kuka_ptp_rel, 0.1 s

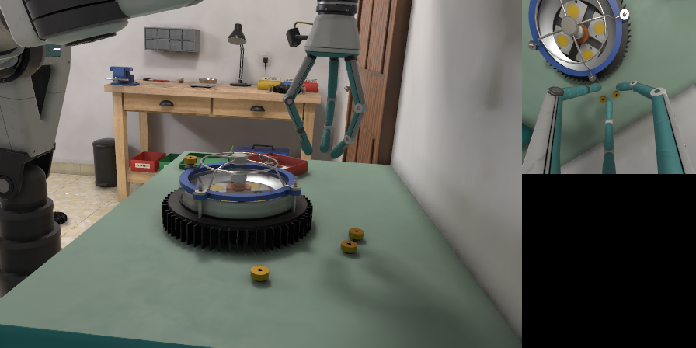R joints 108 39 -84 85 98 -104 29, 675 -237 146, -1 1 -100, 95 31 -1, 33, tips 0 -23 199, 20 11 200, -20 12 199. Torso joints 255. Base. Camera 612 -910 294, -5 96 -28, 100 7 4

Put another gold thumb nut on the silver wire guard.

PTP_REL {A1 -1.50, A2 -1.42, A3 -0.20, A4 -3.65, A5 -1.53, A6 1.31, A7 -7.99}
GRIP(33.1)
